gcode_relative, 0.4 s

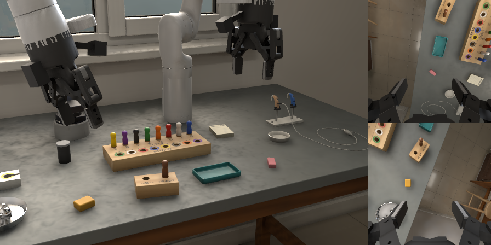R 473 -143 213, 14 25 -96, 96 18 19, 85. L 480 245 246, 7 -7 -99, -100 -1 -7, 85. Camera 1147 -389 457, -78 53 -34, 57 82 0

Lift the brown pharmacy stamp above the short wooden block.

T1 G91 G1 X-23.9 Y57.4 Z-29.5 A11.3 B-0.1 C-8.4 S45.3
